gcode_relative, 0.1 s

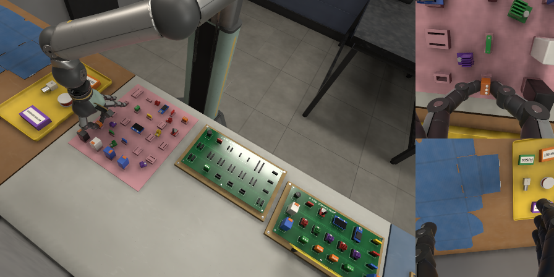R 536 -449 333, 0 0 -100, 0 100 0, 126, tips 0 -75 145, 23 74 147, 0 74 147, -23 74 147. L 553 -17 25, -8 0 -100, 100 3 -8, 7, tips 0 14 145, 23 -101 131, 0 -10 146, -23 -101 131. Base. Camera 795 484 728, -51 -21 -84, -56 82 13

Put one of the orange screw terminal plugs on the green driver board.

T2 G91 G1 X0.3 Y0.1 Z0.5 A0.0 B0.0 C0.0 S0.0
T2 M100 (thumb) 0.0 -1.4 -0.6
T2 M100 (index) 0.0 1.6 1.3
T2 M100 (middle) 0.0 1.5 -1.0
T2 M100 (ring) 0.0 1.2 1.2
